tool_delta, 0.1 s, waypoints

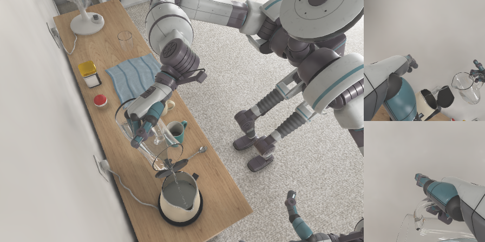R -90 584 264, 1 74 -67, -85 -35 -40, 0, tips 86 117 98, 32 56 80, 6 55 71. L 223 698 115, -62 17 76, 77 0 63, 119, tips 21 44 130, 30 -160 131, 6 -160 132. Camera 1011, 0 86 51, 100 0 0

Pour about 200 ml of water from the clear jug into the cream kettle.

R502498500502494498500t497501501i501501496m501504496 L500501500501500500500t500500500m500500499
